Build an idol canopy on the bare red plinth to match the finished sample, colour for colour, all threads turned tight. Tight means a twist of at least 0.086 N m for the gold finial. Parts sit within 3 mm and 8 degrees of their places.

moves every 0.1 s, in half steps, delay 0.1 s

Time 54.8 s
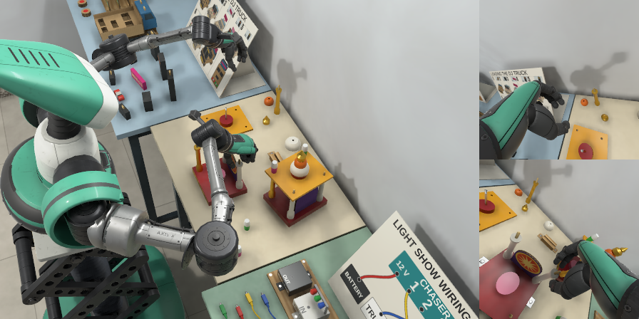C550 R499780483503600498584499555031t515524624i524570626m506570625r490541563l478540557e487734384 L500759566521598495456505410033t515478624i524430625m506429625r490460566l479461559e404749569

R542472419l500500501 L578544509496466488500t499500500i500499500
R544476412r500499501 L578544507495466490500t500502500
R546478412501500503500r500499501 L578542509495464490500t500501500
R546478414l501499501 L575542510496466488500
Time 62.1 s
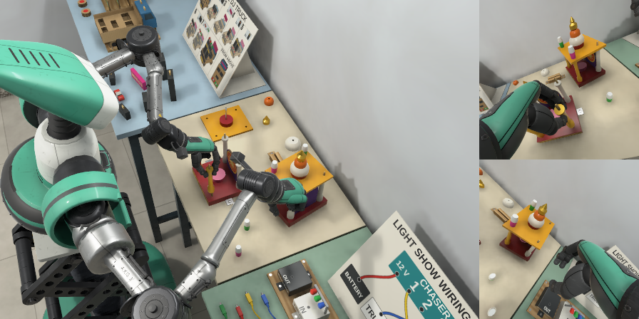C550 R528762429499600499584501555031t515523624i523570626m506570625r490540566l479539560e462731346 L478783474517596480416503446006t515466624i524444625m507445625r490457556l478458551e428730553

L501506504492500497500
L499506502t501493498i499504499m499505498
L500510500
L500510500
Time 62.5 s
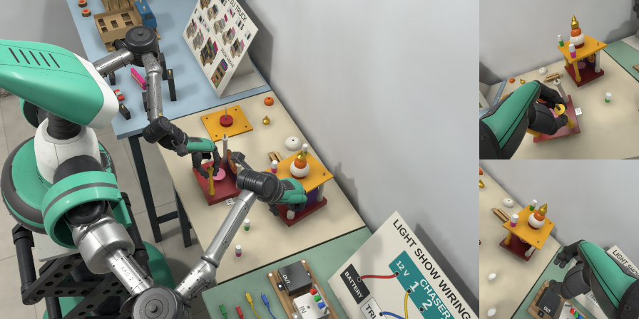C550 R528762429499600499584501555031t515523624i523570626m506570625r490540566l479539560e462731346 L478784475518595475416502446006t516466624i524444626m506445625r490457556l478458551e426732555

L500506500m500504498
hold
hold
hold
L500510500
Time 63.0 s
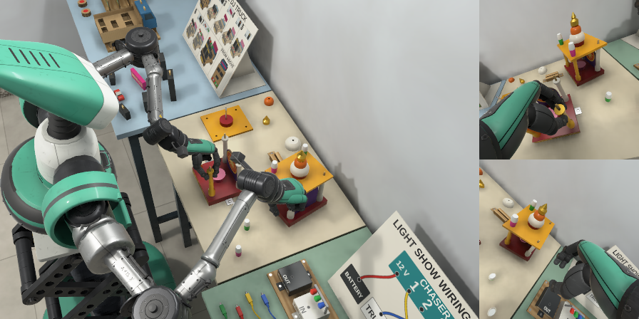C550 R528762429499600499584501555031t515523624i523570626m506570625r490540566l479539560e462731346 L478786475518595475416502446006t516467624i524444626m506445625r490457556l478458551e426733555

L500522500
L500516500
hold
hold
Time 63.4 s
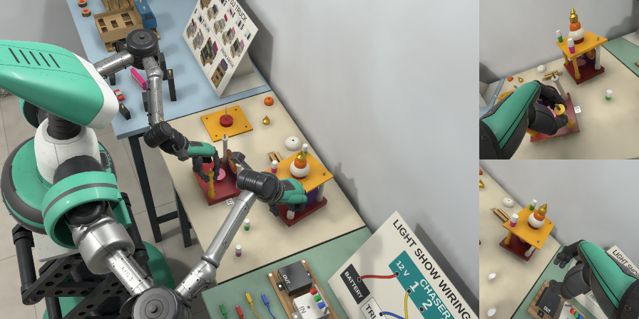C550 R528763429499600499584501555031t515523624i523570626m506570625r490540566l479539560e462731346 L478789475518595476416502446006t517467624i524444626m506445625r490457556l478458551e426734555

Lt500494499i499503499m500503499
Lt500498500i500501500m500501500
Lt500501500i500499500m500499500
Lt500501500i500499500m500498500
Lt500502500i500498500m500498500
Lt500502500i500497500m500497500
Lt500506500i500493500m500493500r500501501l500501501
Lt499511500i499487500m500487500r501503503
